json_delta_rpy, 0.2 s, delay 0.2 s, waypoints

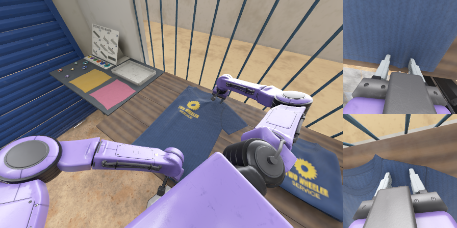R 420 -683 18, 10 -28 -96, -94 -34 0, 51. L 207 -110 15, 0 0 -100, -94 -34 0, 52. Base. Head -35 52. Camera 110 -42 638, 51 -35 -79, -57 -82 0

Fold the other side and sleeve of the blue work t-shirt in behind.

{"right": {"position": {"x": 4.1, "y": 0.8, "z": -4.3}, "rotation": {"roll": 0.0, "pitch": 0.2, "yaw": 0.0}, "grip": 0.50}, "left": {"position": {"x": 4.8, "y": 0.6, "z": -2.5}, "rotation": {"roll": 0.3, "pitch": 0.3, "yaw": 0.0}, "grip": 0.50}, "base": {"forward": 0.0, "left": 0.0, "turn_left": 0.1}, "head": {"pan": 0.6, "tilt": 0.3}}
